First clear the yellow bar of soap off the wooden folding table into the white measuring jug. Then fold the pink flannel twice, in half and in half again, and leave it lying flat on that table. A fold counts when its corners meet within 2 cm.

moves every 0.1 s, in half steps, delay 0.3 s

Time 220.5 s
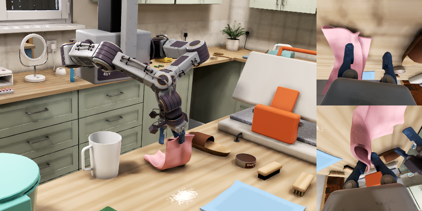C519 R529640568526590534436489576005e461568570 L522657601515597481587496549069e546572642

R475428520497500497500 L516472504471540507500
R471430521 L512476498471540507500
R470430524498500499500 L506480494471540507500
R470432524498500499500 L503482491469540507500
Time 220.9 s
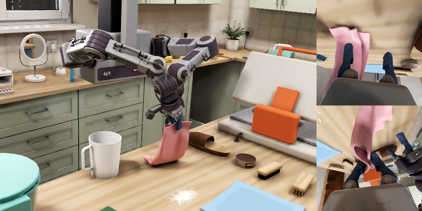C519 R525627571529591531436494577005e452556568 L527650602503592460597508525072e560568659

R472434523 L501484489468542506500
R475436522e465468502 L501486489468542506500
R477440520 L500486487469542507500
R480446517500500500500 L500486487469540507500e517532557
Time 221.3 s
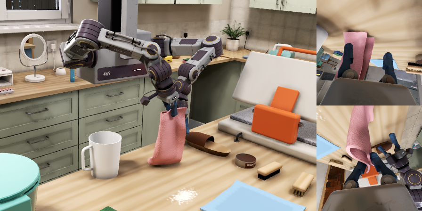C519 R520617574530591530436496577005e447550567 L527648601491585448599513504072e565570668

R484450515 L500486487469540507500e512534546
R486454515 L499486490469540507500
R489456512 L499486490468542506500
R491458511 L499486490468542506500
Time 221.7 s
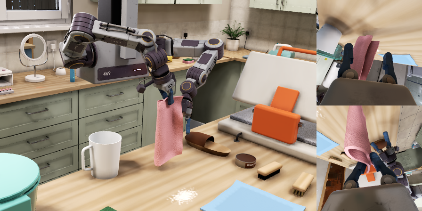C519 R517608578530591529436496577005e442545568 L527645599475575439597515479072e568574678

R491460511 L499486490469542507500
R493460511 L499486490469540507500
R493460511 L498484492469540507500
R492462509 L498486492469540507500
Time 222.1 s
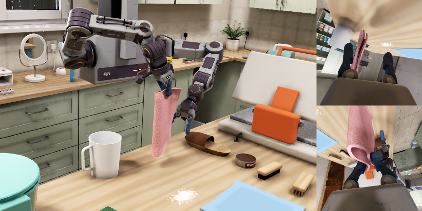C519 R515601580530591529436496577005e439541569 L527643598458563435588513455072e569578683

R494474506 L498486492469540507500
L500488492471538507500
L499490496478528505500
R500498500 L499494498
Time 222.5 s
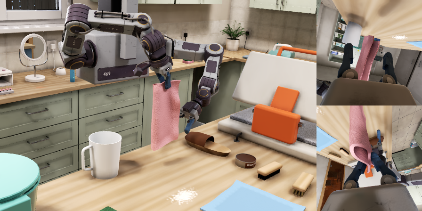C519 R513594581530591529436496577005e437538571 L527641596441549436575506434072e569580683

hold
hold
hold
hold
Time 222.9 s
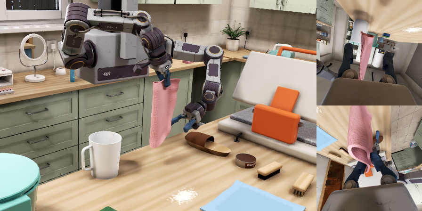C519 R513593582530591530436496577005e436537572 L527639596430541441564500424072e569583681

hold
hold
hold
hold
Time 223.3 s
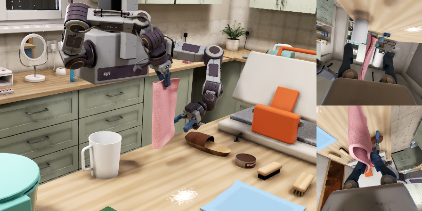C519 R513593582530591530436496577005e436537572 L527639596430541441564500423072e569583681

hold
hold
hold
hold
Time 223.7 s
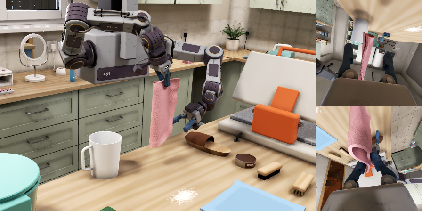C519 R513593582530591530436496577005e436537572 L527639596430541441564500424072e569583681

hold
hold
hold
hold
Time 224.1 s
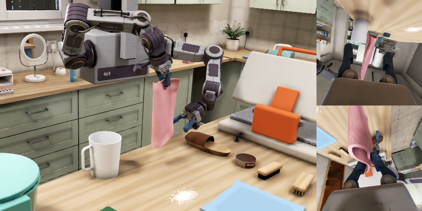C519 R513593582530591530436496577005e436537572 L527639596430541441564500424072e569583681

hold
hold
hold
hold
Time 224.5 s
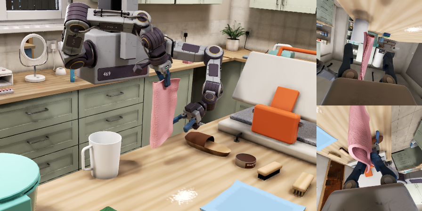C519 R513593582530591530436496577005e436537572 L527639596430541441564500424072e569583681

hold
hold
hold
hold
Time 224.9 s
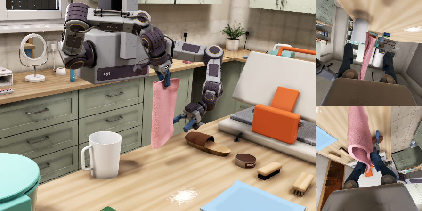C519 R513593582530591530436496577005e436537572 L527639596430541441564500424072e569583681

hold
hold
hold
hold
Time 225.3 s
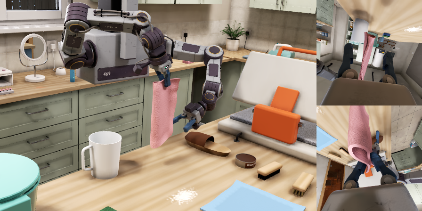C519 R513593582530591530436496577005e436537572 L527639595430541441564500424072e569583681

hold
hold
L487506491500500500491
L474512483500500500482
L461518476
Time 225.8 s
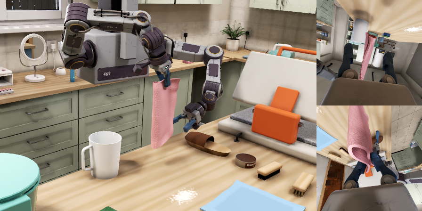C519 R513593582530591530436496577005e436537572 L527639596430541441564500424072e569583681

L457520475500500500480
R500500500499500498500 L457520475
L459518477
L470512484
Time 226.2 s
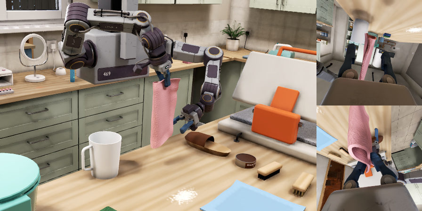C519 R513593582530591530436496577005e436537572 L523641593430541441564500423052e568585677

hold
L495502497
hold
hold
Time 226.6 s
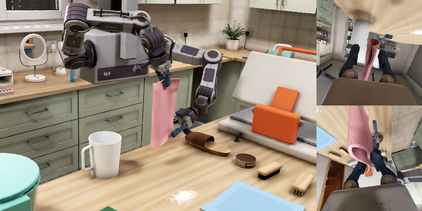C519 R513593581530591529436496577005e436537571 L517643590430541441564500423045e566586673

hold
hold
hold
hold
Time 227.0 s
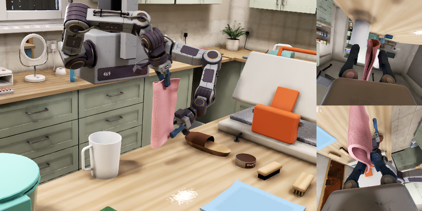C519 R513593582530591529436496577005e436537571 L516644589430541441564500424045e566587672

hold
hold
hold
hold
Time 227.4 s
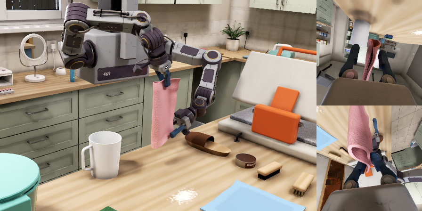C519 R513593582530591529436496577005e436537571 L516644589430541441564500424045e566587672

hold
hold
hold
hold
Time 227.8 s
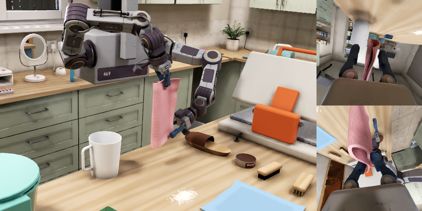C519 R513593582530591529436496577005e436537571 L516644589430541441564500424045e566587672

R503500497511498509500 L500500500499500502500
R505502494523498520500 L500500500495500506503
R506504494532500528500 L500500500494500508503
R506504494535500531500 L500500500492500509500
R506504494537500531500 L498500501491500511500
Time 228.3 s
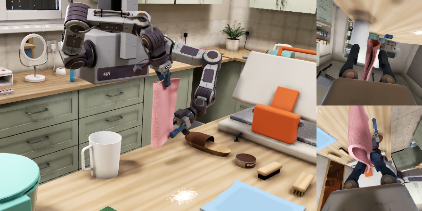C519 R513593581527590534436490576005e438538572 L516644589430539441564500424045e566587672

R508502491537500531500 L499500502491500511500
R508502491536500529500 L499500502493500511500
R508502491536500529500 L501500502492500509500
R508502493537500531500 L500500500492500509500
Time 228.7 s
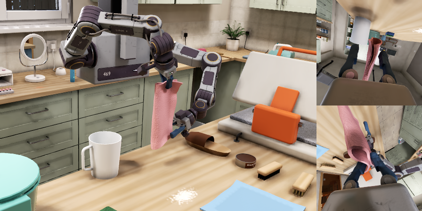C519 R514594580513586549439468573005e446540574 L516644589428534439564500423048e566589673

R508500493537500531500 L500500500490500509503
R508500493538500530500 L500500500492500509500
R506500494536500529500e548582498 L500500500492500509500
R503502495525500522500e530564495 Le494520508
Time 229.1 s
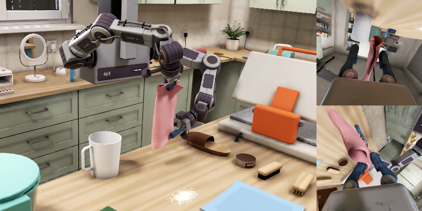C519 R516594579500576565447445564005e458545578 L516644590426527438564500423048e566592674

R499502496515500514500 L498500501497500505500
L501502502499500502500
hold
L500500500
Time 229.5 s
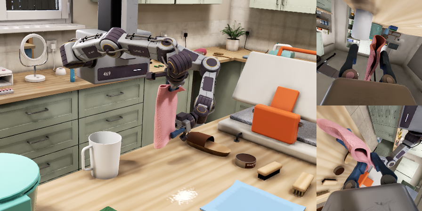C519 R517594578490562577456427553005e467557579 L516644590425522437564500423051e565595674

hold
hold
hold
hold
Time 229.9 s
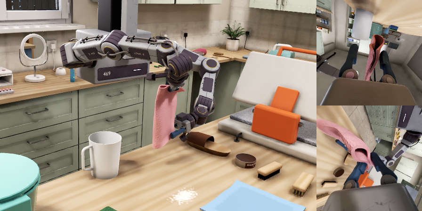C519 R517594577489561578457426551005e467559579 L516644590425521437564500423051e565597675

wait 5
L504502499500500500483
L507502496500500500466
L511504495
L513504494500500500460
L513504494500500500460
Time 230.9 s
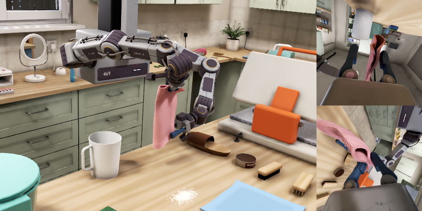C519 R517594577489561578457426552005e467559579 L516644590425521437564500423051e565597675

L513504494
hold
hold
hold
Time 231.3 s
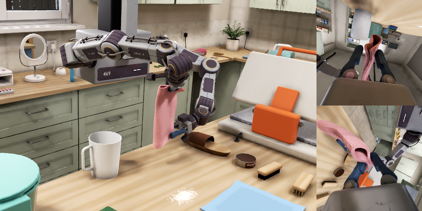C519 R517594577489561578457426552005e467559579 L518645589425521437564500423019e565597674

hold
hold
hold
hold
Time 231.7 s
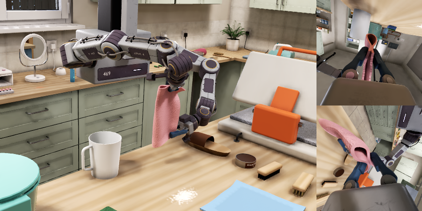C519 R517594577489561578457426552005e467559579 L519645588425521437564500423005e565597674

hold
hold
hold
hold
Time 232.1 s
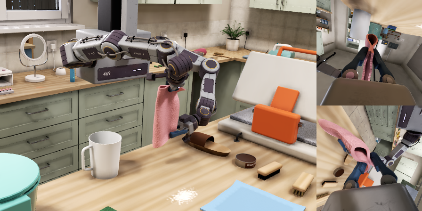C519 R517594577489561578457426552005e467559579 L519645588425521437564500423005e565597674

hold
hold
hold
hold
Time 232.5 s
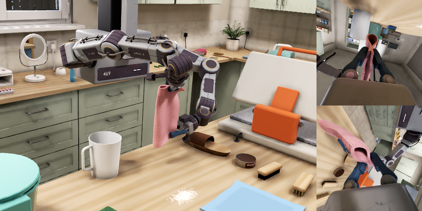C519 R517594577489561578457426552005e467559579 L519645588425521437564500423005e565597674

hold
hold
R499500502499500498500 L501500498498500499500
R490506514491500490500 L504504493488500489500
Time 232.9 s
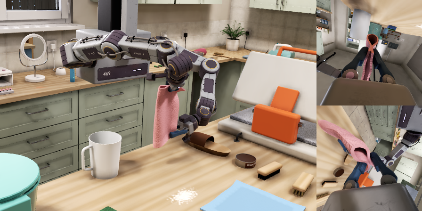C519 R517594577489561578457426552005e467559579 L519645588425521437564500423005e565597674

R479512527480500481500e433420479 L509506487477500478500
R467516537469500474500 L509508483468500470500
R461518543464500471500 L511508480464500465500
R460518546462500470500 L513512481464500463500
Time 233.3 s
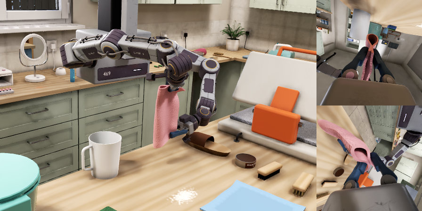C519 R516594578490562578456427552005e466558578 L519645588425521437564498423005e565597674

R461522543462498470500 L511512482466502462500
R463526543462498472500 L510516484467504460500
R464532540465498473500 L508518485471504459500
R468540539468500472500 L507522488474506456500
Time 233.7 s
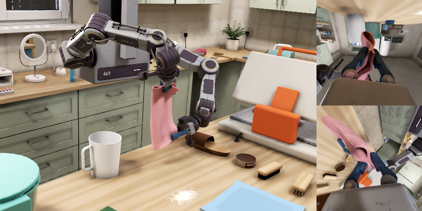C519 R510598585502577564446447565005e447543572 L521647585429522433560469426005e564597671

R467546537471500473500e438508475 L505524490476506455500
R469552537472500475500e449512478 L503526491478506455500
R469554537472500477500 L502528493480508454500
R471554536475500478500 L501530496482508453500
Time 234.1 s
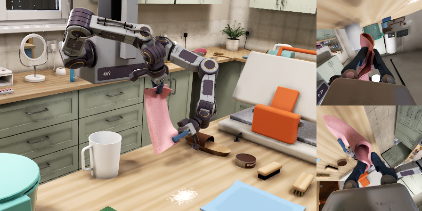C519 R505604592514587548439469573005e435542568 L522650582433527431548445432005e563596668

R473554533475500478500 L500532500484510453500
R474552533480500481500 L498534507487510452500
R478552532480500483500 L494536514489512451500e494464473
R480550529486500488500 L492538521491514450500e489456464
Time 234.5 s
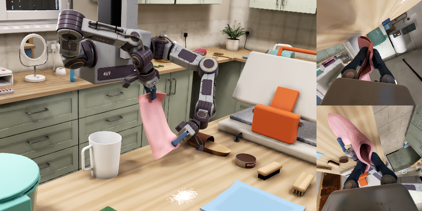C519 R500611597524590536436486576005e430543566 L522654581437534430532429437005e562594666

R482550529488500489500 L491538526493516450500e482452453
R483548528491500492500 L490538528496516451500e477454451
R485550527491500492500 L490536530497516455500e476456455
R488554522 L491534526498514461500e475466459
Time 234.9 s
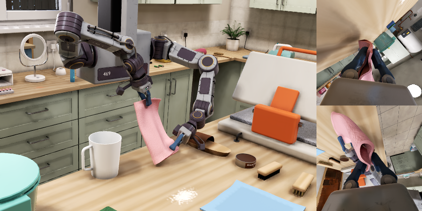C519 R497620602533591526436501577005e430544565 L522659583444545431508420441005e561590662

R491560517 L494528523498512467500e474474462
R495566510500500500500 L496520516499508475500e479478471
R500570506503500503500 L499514511500506481500e480482475
R503574503506500505500 L499508504500504487500
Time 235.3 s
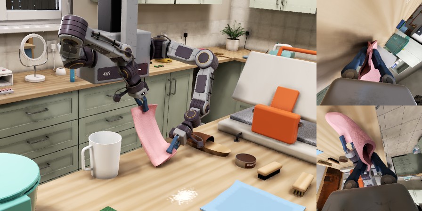C519 R494628607537590522436507577005e434547564 L520665588451557434482419444004e558583655

R504572501506500505500 L499506502501504489500
R502554499
hold
hold
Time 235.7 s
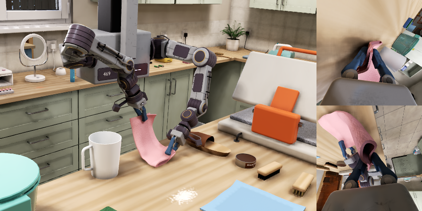C519 R494639608535591523436506577005e439554562 L520668590455563436470422445004e554580650

hold
hold
R500500500
hold
